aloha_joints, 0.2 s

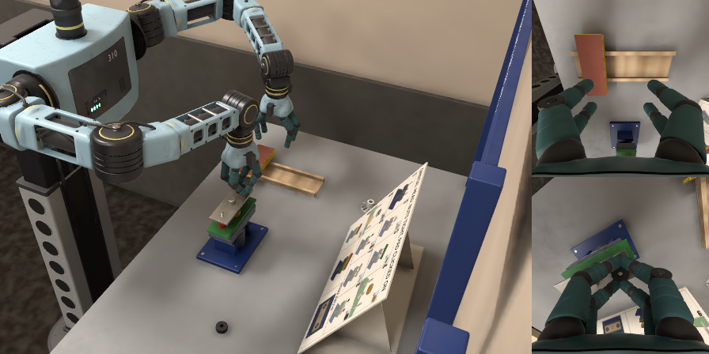R joints 90 7 -97 83 -89 83 -167, 452 44 160, 0 0 -100, 46 89 0, 0, tips 19 -5 130, 19 6 131, -19 5 131, -19 -6 131. L joints 99 67 -109 113 -91 79 44, 435 288 150, 0 0 -100, 100 -1 0, 70, tips 19 43 131, 19 -43 131, -19 -43 131, -19 43 131. Torso joints 778. Base. Camera 942 -877 1035, -32 71 -63, 90 43 1
[1.730, 1.175, -1.903, 1.972, -1.590, 1.372, 0.776, 0.63, 0.019, 0.043, 0.131, 0.019, -0.043, 0.131, -0.019, -0.043, 0.131, -0.019, 0.043, 0.131, 1.579, 0.125, -1.698, 1.443, -1.548, 1.443, -2.917, 0.00, 0.019, -0.005, 0.130, 0.019, 0.006, 0.131, -0.019, 0.005, 0.131, -0.019, -0.006, 0.131, 0.778, 0.000, 0.000, 0.000]

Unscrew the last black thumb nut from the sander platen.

[1.730, 1.175, -1.903, 1.972, -1.590, 1.372, 0.776, 0.63, 0.019, 0.044, 0.131, 0.019, -0.044, 0.131, -0.019, -0.044, 0.131, -0.019, 0.043, 0.131, 1.580, 0.122, -1.698, 1.437, -1.546, 1.444, -2.710, 0.00, 0.019, -0.003, 0.129, 0.019, -0.001, 0.128, -0.019, -0.001, 0.128, -0.019, 0.000, 0.128, 0.778, 0.000, 0.000, 0.000]
